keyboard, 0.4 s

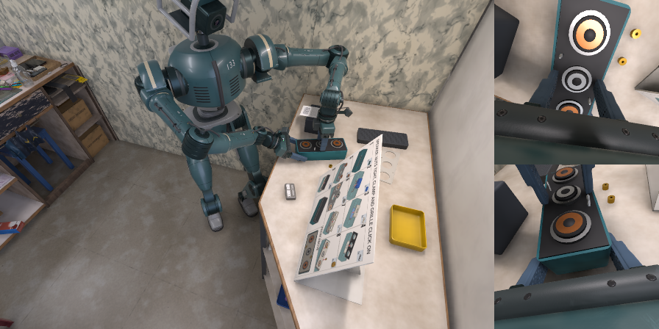R 188 813 800, 89 47 -1, -1 0 -100, 80. L 261 765 800, 0 100 0, -1 0 -100, 55. Base. Camera 830, -4 74 67, 100 6 0

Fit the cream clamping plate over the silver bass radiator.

R> x10 L> d1 r23
